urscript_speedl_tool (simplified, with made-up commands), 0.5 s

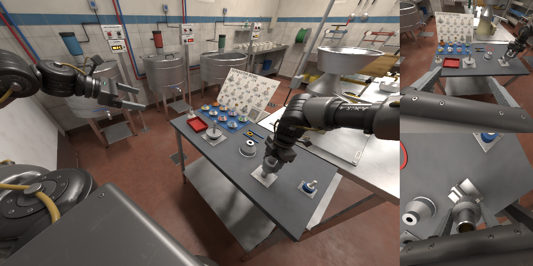R 304 471 350, 0 100 0, 17 0 -99, 57. L -233 227 466, 74 50 46, 46 12 -88, 110. Base. Camera 570, 0 65 76, 100 0 0

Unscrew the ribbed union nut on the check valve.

right: speedl(in_tool([0.002, 0.000, -0.001, 0.00, 0.00, 0.23]), a=5)
right: rq_move(97)
left: speedl(in_tool([0.000, 0.000, 0.000, 0.00, 0.00, 0.00]), a=5)
left: rq_move(0)
set_base([0.000, 0.000, 0.000])
